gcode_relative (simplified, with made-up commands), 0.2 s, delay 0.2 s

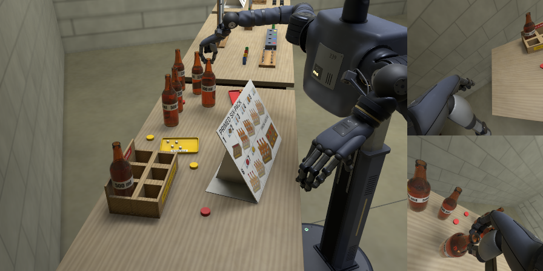R 272 -663 235, 0 0 -100, 74 -67 0, 17, tips 15 27 124, 24 60 125, 6 59 125, -10 40 62, -21 39 56. L 403 412 400, 0 0 -100, -100 0 0, 96, tips 15 12 123, 21 -106 124, 4 -106 125, -13 -107 122, -28 -104 102. Base. Camera 848 918 903, -27 -79 -54, -94 34 -2

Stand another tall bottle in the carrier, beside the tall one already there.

T1 G91 G1 X2.7 Y4.6 Z13.3 A0.0 B0.1 C0.5 S2.1
T1 M100 (ring) 0.1 1.0 -1.9
T1 M100 (little) -0.6 0.1 -1.5
